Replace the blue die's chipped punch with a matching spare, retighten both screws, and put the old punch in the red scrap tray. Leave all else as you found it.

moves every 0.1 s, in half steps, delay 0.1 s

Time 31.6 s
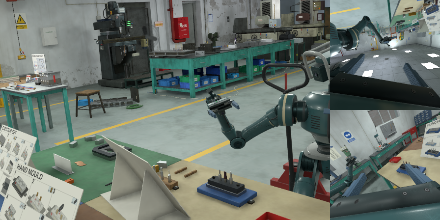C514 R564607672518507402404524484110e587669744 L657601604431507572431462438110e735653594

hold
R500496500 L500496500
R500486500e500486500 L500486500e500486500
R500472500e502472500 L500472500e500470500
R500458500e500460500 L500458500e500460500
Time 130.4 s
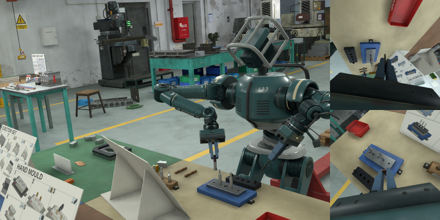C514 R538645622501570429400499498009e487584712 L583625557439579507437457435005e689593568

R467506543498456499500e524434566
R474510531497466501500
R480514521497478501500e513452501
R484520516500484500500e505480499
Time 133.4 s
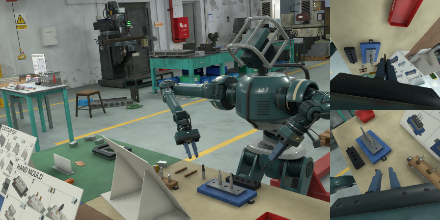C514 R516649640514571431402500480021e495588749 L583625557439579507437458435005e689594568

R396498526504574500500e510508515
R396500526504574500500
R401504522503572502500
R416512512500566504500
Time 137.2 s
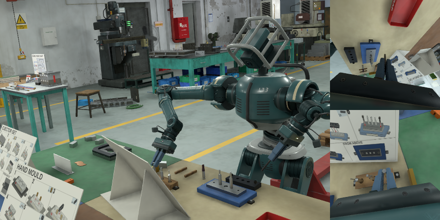C514 R472653641448570451432500573009e491592739 L583625556439579507437458435005e689594568

R539440493500498500500
R562452479e492476474
R580468464500496500500e485480447
R592482455e482486421
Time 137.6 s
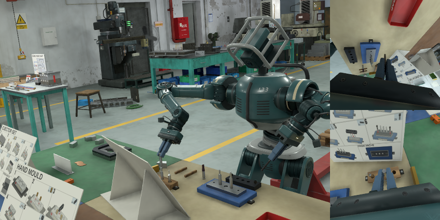C514 R484643637448570450431500572009e490587733 L583625557439579507437457435005e689593568

R599490452500496500500e484492406
R601492449e487494394
R601494449500496500500e496494383
R601494449500494500500e508494379
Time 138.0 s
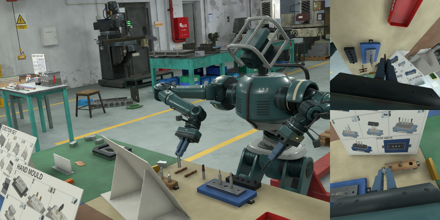C514 R506641626449570449429500570009e487586711 L583625556439579507437458435005e689593568

R600492450e517498379
R600492450500496500500e529500378
R601492449500496500500e538500378
R598496449500494500500e546504388
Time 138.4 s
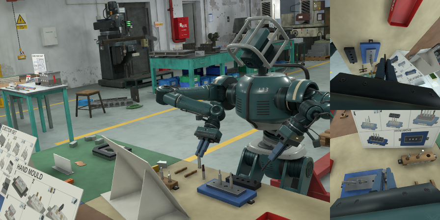C514 R527639616451569447427500568009e493585684 L583625556439579507437457435005e689594568

R593498451e552508398
R583510452500496500500e554514411
R571524452e553522424
R550536455e543528444
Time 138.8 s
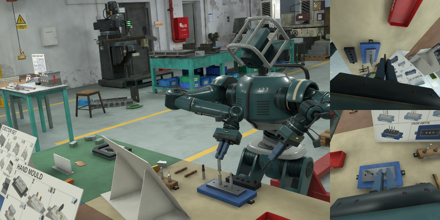C514 R545641605452569446425499566009e505588664 L583625556439579507437457435005e689594568

R532544463498498499500e532530463
R516538473e519518476
R508526484e512512488
R502514492e505510496
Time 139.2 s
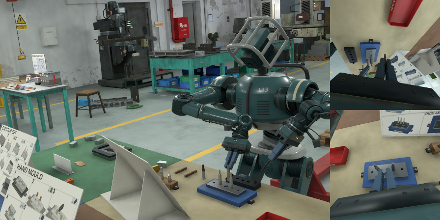C514 R550649599453569445425500566009e510592659 L583625556439579507437458435005e689594568

hold
hold
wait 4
R496498495
R491500492
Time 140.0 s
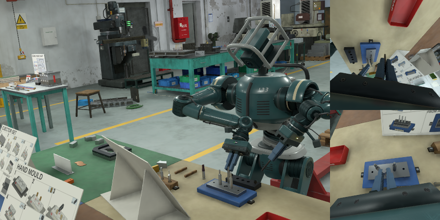C514 R550650598453569445424500565009e510594659 L583625556439579507437457435005e689594568

R485500486
R481500484
R483504485
R488508488
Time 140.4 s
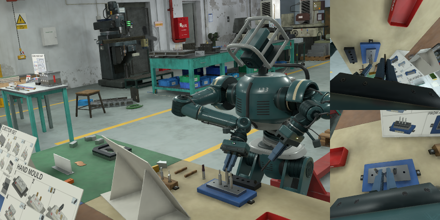C514 R547650595453569445424500566009e509593660 L583625556439579507437457435005e689594568

R494510494
R498510499
R500508500
R500506500
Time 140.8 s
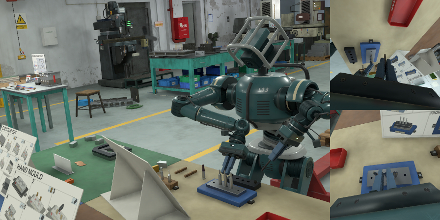C514 R546652594453569445424500565009e509595660 L583625556439579507437457435005e689594568

hold
hold
hold
R498502499
R498504499500500500510
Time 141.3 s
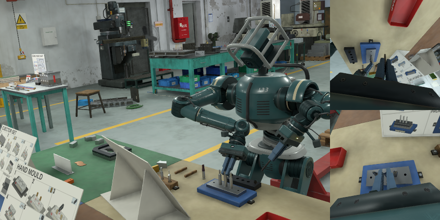C514 R546653594453569445424500565009e509595660 L583625556439579507437457435005e689594568

hold
hold
hold
R502500501
hold
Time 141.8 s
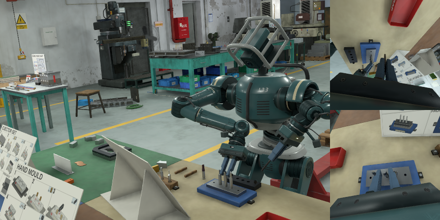C514 R545653594453569446424500566019e509595660 L583625556439579507437457435005e689594568

hold
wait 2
R502496504
R508490510
R516478516502498501500
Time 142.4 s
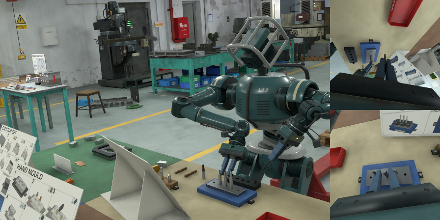C514 R546653595453569445424500565019e509595660 L583625556439579507437458435005e689594568

R525472524507494500500
R534472532517484499500
R540476538528472500512
R543484537538460499500
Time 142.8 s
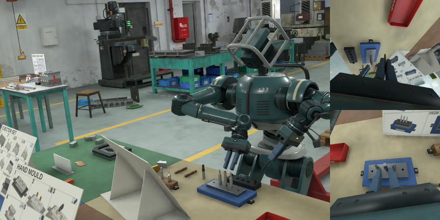C514 R552647601458574448419495558019e509590660 L583625556439579507437457435005e689594568

R544494536546452497529
R542502535549446497500e501474503
R539508533547444496525
R534514530544440496500
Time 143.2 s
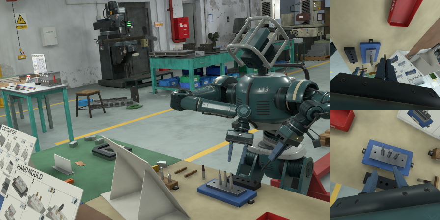C514 R561646608475590464404482521052e508585661 L583625556439579507437457435005e689593568

R527524525540438496516
R521536520536434494500
R515544514533434492504
R508548510528436491500
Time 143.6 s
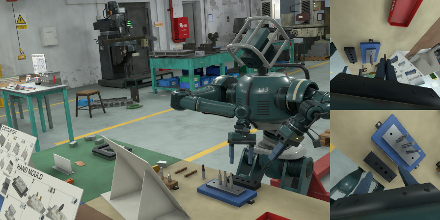C514 R566653613490598484405486471076e508589660 L583625556439579507437457435005e689593568

R505548508524440491500
R501538505517452491500
R501526503510468495500
R500512500505484499500
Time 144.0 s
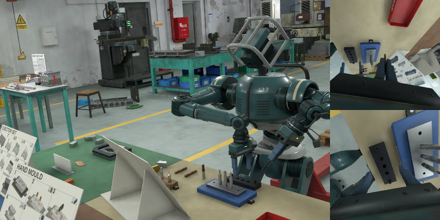C514 R567662615500600499424499435076e509595660 L583625556439579507437458435005e689593568

hold
R500500500
hold
hold
hold
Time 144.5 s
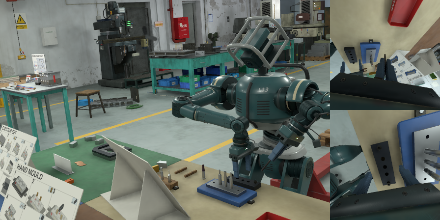C514 R568663615500600500427500432076e509595660 L583625556439579507437457435005e689593568

hold
R500508500500500500496
R500516500500500500490
R499528502
R499536502
R500538500
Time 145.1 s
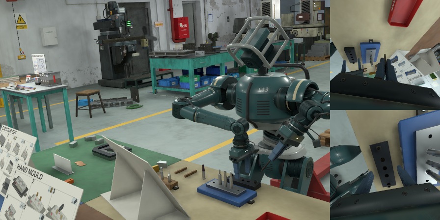C514 R567667615500600500427500432066e509598660 L583625556439579507437457435005e689593568

R502534501
R500524500
R500516500500500500497
hold
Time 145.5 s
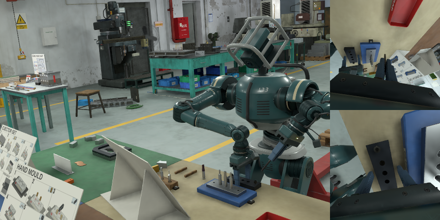C514 R567673615500600500427500432066e510601659 L583625556439579507437458435005e689593568

hold
hold
R500500500
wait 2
R500500500500500500460
R500500500500500500460
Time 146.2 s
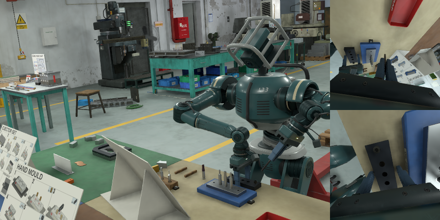C514 R567674615500600500427500432062e510601659 L583625556439579507437457435005e689593568

R500500500500500500460
R500500500500500500460
R500500500500500500490
R500500500500500500490
R500500500500500500490
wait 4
R500494500
R500488500
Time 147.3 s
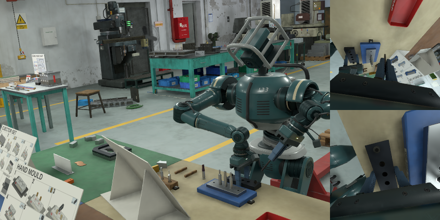C514 R567674615500600500427500432050e510601659 L583625556439579507437458435005e689594568

R500468500
R501444498
R501424498
R499406497
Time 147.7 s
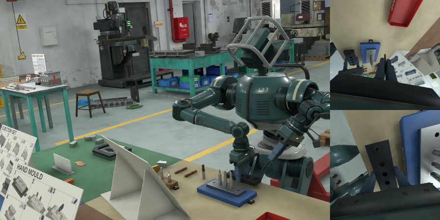C514 R567665615500600500427500432050e509597660 L583625556439579507437458435005e689594568

R496398495
R490402489
R479418480
R466432468
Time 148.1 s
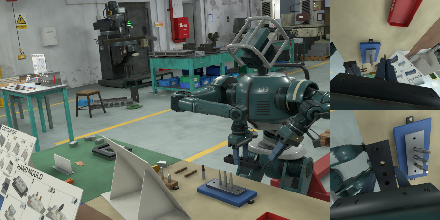C514 R565646613500600500427500432050e508587661 L583625556439579507437458435005e689593568

R452454455
R445472448
R441486446
R443494447
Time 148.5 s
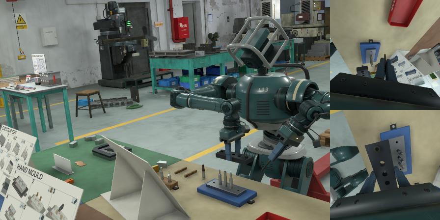C514 R554640602500600501427501432050e508585661 L583625556439579507437458435005e689594568

R453504458497500501500
R466510468
R481512481
R492508493
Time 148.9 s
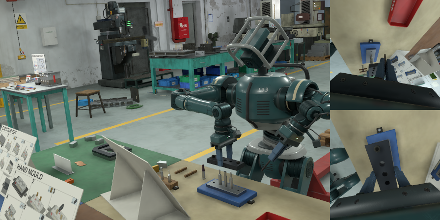C514 R546642595500600500427500432050e509587660 L583625556439579507437458435005e689593568

R498502499
hold
hold
hold
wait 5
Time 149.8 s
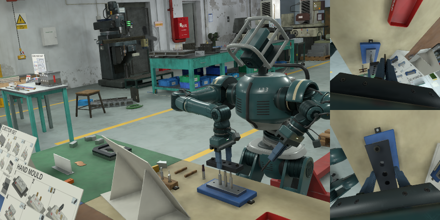C514 R546644595500600500427500432050e509587660 L583625556439579507437458435005e689594568

R502492501
hold
hold
R502492501
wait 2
R500496500
R500500500
R501508503
R501514503
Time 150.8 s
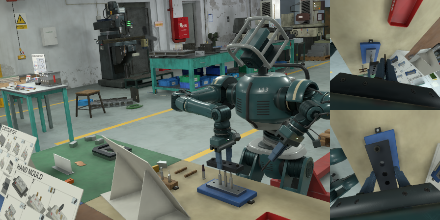C514 R546645595500600500427500432050e509588660 L583625556439579507437458435005e689593568

R502518501
R500518500
R502518501
R500518500
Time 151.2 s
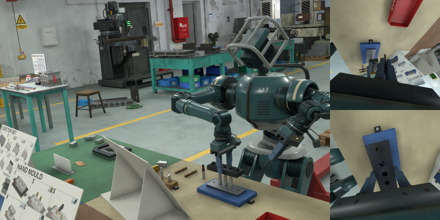C514 R546650595500600500427500432050e509591660 L583625556439579507437458435005e689594568

R500516500
R502518501
R501522503
R501524503
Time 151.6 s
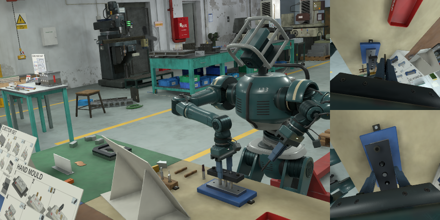C514 R546655595500600500427500432050e509593660 L583625556439579507437458435005e689593568

R500524500
R502524501
R502520501
R500514500
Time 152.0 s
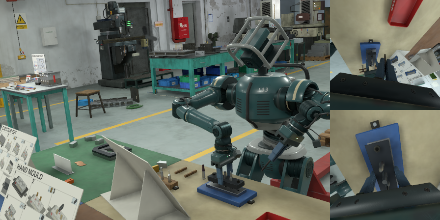C514 R546662595500600500427500432050e509597659 L583625556439579507437458435005e689594568

R500508500
R502504501
hold
hold
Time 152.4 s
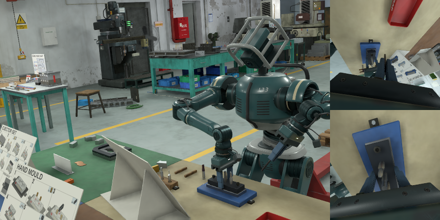C514 R546665595499600500427499432050e510598659 L583625556439579507437458435005e689593568

R502502501501500498516
R502500501
hold
R502498501
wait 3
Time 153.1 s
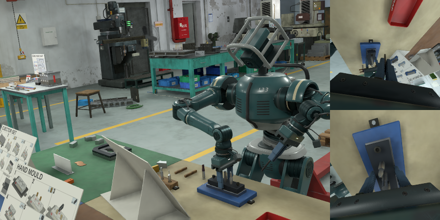C514 R546664595500600500427500432060e510598659 L583625556439579507437458435005e689593568

hold
hold
hold
R500488500
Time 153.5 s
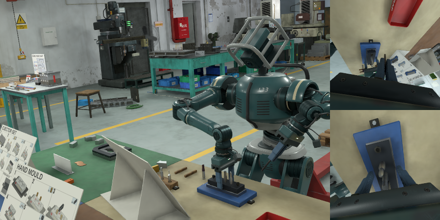C514 R546664595500600500427500432066e510598659 L583625556439579507437457435005e689593568

R497472501
R496450502498502499500
R493434508496504500500
R484428519492508498500 L498500503499500497500
